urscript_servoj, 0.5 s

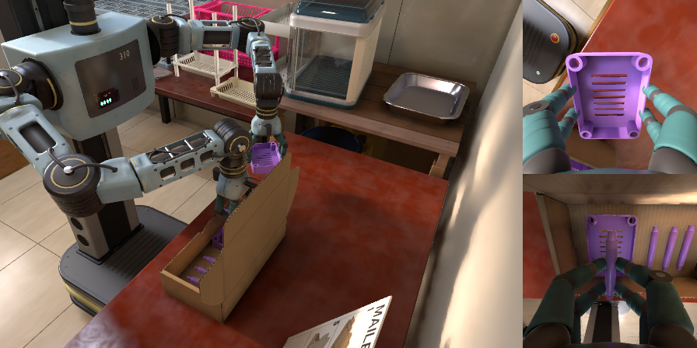R joints 71 19 -75 84 71 -95 150, 498 -43 712, 0 2 -100, 2 -100 -2, 6, tips 18 -10 131, 19 13 130, -19 11 130, -19 -11 130. L joints 82 59 -92 114 83 -83 -87, 433 224 708, 0 -1 -100, 79 61 0, 83, tips 19 49 131, 19 -50 132, -19 -50 131, -19 49 132. Torso joints 502. Base. Camera 868 -600 1352, -38 70 -61, 87 49 2
servoj([1.2388, 0.3390, -1.3099, 1.4679, 1.2461, -1.6565, 2.6225]) # right
rq_move(240) # right
set_thumb([0.018, -0.010, 0.131]) # right
set_index([0.019, 0.013, 0.130]) # right
set_middle([-0.019, 0.011, 0.130]) # right
set_ring([-0.019, -0.011, 0.130]) # right
servoj([1.4286, 1.0286, -1.5991, 1.9846, 1.4407, -1.4562, -1.5157]) # left
rq_move(66) # left
set_thumb([0.019, 0.049, 0.131]) # left
set_index([0.019, -0.050, 0.132]) # left
set_middle([-0.019, -0.050, 0.131]) # left
set_ring([-0.019, 0.049, 0.132]) # left
set_torso([0.502])
set_base([0.000, 0.000, 0.0000])

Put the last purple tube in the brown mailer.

servoj([1.1519, 0.2914, -1.4053, 1.3302, 1.1704, -1.5128, 2.5844]) # right
rq_move(255) # right
set_thumb([0.018, -0.002, 0.127]) # right
set_index([0.019, 0.000, 0.124]) # right
set_middle([-0.019, -0.002, 0.124]) # right
set_ring([-0.019, 0.002, 0.124]) # right
servoj([1.4356, 1.0100, -1.5633, 1.9813, 1.4587, -1.4944, -1.0924]) # left
rq_move(101) # left
set_thumb([0.019, 0.013, 0.126]) # left
set_index([0.019, 0.005, 0.119]) # left
set_middle([-0.019, 0.006, 0.117]) # left
set_ring([-0.019, -0.006, 0.119]) # left
set_torso([0.501])
set_base([0.000, 0.000, 0.0004])
